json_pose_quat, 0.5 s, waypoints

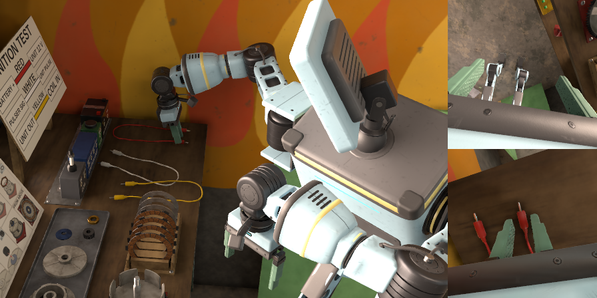R 24 -700 845, -17 20 -97, 77 63 0, 26. L 431 -39 1034, 0 0 -100, 0 -100 0, 110. Base. Camera 1122 470 1902, -62 -55 -56, -69 72 7
{"right": {"position": [0.024, -0.700, 0.845], "rotation": [0.120, -0.424, -0.896, -0.055], "gripper": 0.026}, "left": {"position": [0.431, -0.039, 1.034], "rotation": [0.000, 1.000, 0.001, 0.000], "gripper": 0.110}, "base": [0.000, 0.000, 0.000]}

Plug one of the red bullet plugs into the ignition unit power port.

{"right": {"position": [0.024, -0.700, 0.837], "rotation": [0.119, -0.424, -0.896, -0.054]}}
